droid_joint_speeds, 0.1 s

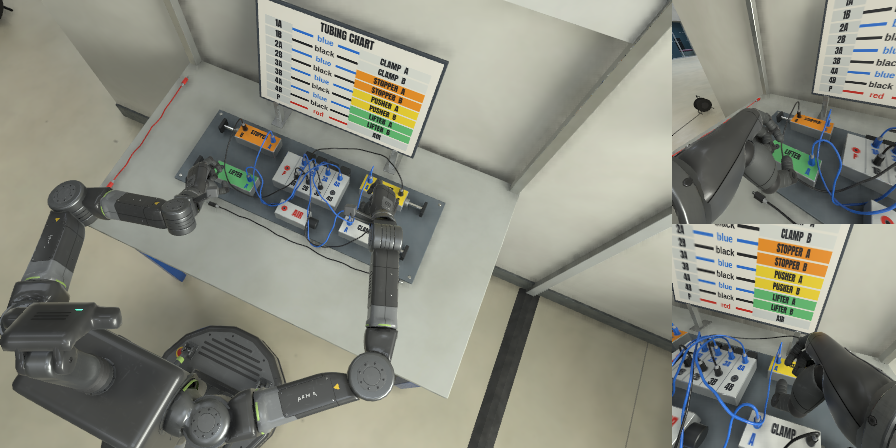R joints 96 54 -89 74 96 -37 29, 678 -290 970, 18 48 -86, 98 -7 17, 13, tips 17 27 106, 17 67 108, 6 43 74, -10 40 66, -21 39 59. L joints 80 30 -74 113 20 -101 123, 575 93 968, 54 -27 -80, -66 -72 -20, 13, tips 18 -27 106, 17 -67 108, 6 -43 74, -10 -40 66, -21 -39 60. Torso joints 232. Base. Camera 184 -425 2094, 33 15 -93, 42 -91 0

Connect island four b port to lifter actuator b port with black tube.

[0.21, 0.41, -0.06, 0.35, -0.26, -0.49, -0.31, 0.86, 0.000, 0.000, 0.000, 0.000, 0.000, 0.000, 0.000, 0.000, 0.000, 0.000, 0.000, 0.000, 0.000, 0.000, 0.000, 0.13, 0.28, 0.06, 0.20, 0.52, 0.20, -0.69, 0.86, 0.000, 0.000, 0.000, 0.000, 0.000, 0.000, 0.000, 0.000, 0.000, 0.000, 0.000, 0.000, 0.000, 0.000, 0.000, 0.000, 0.000, 0.000, 0.00]
